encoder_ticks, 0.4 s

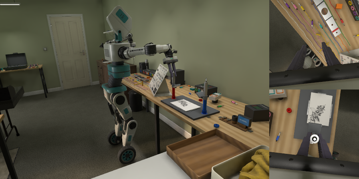R joints 118 77 -118 112 -102 99 -56, 390 -481 220, -1 -35 -94, -100 2 0, 23. L joints 136 76 -113 108 -73 107 -87, 371 400 339, 0 0 -100, 87 -49 0, 52. Torso joints 383. Base. Camera -539 -1712 576, 38 88 -29, 91 -42 -7
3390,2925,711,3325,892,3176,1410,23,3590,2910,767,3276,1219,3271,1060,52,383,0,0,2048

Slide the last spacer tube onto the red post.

3375,2926,705,3326,883,3160,1415,0,3590,2910,767,3276,1219,3271,1060,52,383,0,0,2048
